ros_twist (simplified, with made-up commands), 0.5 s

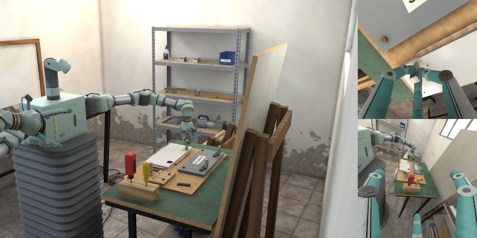R 374 -299 463, 19 94 -29, 95 -25 -17, 142, tips 0 -82 147, 71 41 147, -71 41 147. L 449 653 85, -2 5 -100, 6 -100 -5, 8, tips 0 9 144, 12 -5 145, -13 -6 145. Base. Camera 1344 -1160 859, -44 85 -29, 88 47 1

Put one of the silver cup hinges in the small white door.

right_twist: {linear: {x: 0.000, y: 0.000, z: 0.000}, angular: {x: 0.00, y: 0.00, z: 0.00}}
right_gripper: {position: 0.142}
right_thumb: {thumb_x: 0.000, thumb_y: 0.000, thumb_z: 0.000}
right_index: {index_x: 0.000, index_y: 0.000, index_z: 0.000}
right_middle: {middle_x: 0.000, middle_y: 0.000, middle_z: 0.000}
left_twist: {linear: {x: 0.001, y: -0.001, z: -0.003}, angular: {x: 0.00, y: 0.00, z: 0.00}}
left_gripper: {position: 0.009}
left_thumb: {thumb_x: 0.000, thumb_y: 0.020, thumb_z: 0.008}
left_index: {index_x: 0.058, index_y: -0.017, index_z: 0.036}
left_middle: {middle_x: -0.058, middle_y: -0.018, middle_z: 0.036}
cmd_vel: {linear: {x: 0.000, y: 0.000}, angular: {z: 0.000}}
